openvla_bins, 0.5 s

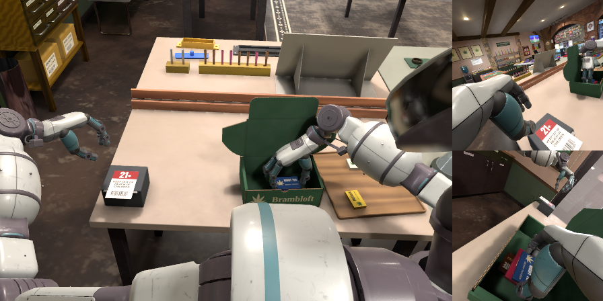R 195 97 1223, -2 76 64, -99 5 -9, 73, tips 22 8 153, 30 102 155, 6 102 154. L -367 -7 1094, 43 59 68, -42 80 -43, 32, tips 21 -32 153, 30 -84 155, 6 -84 154. Base. Camera 1686, 3 -76 -65

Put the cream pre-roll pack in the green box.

128 113 116 128 128 128 172 128 127 128 128 134 128 128 132 128 128 128 128 128 128 128 68 128 128 128 128 128 128 128 128 128 128 128 128
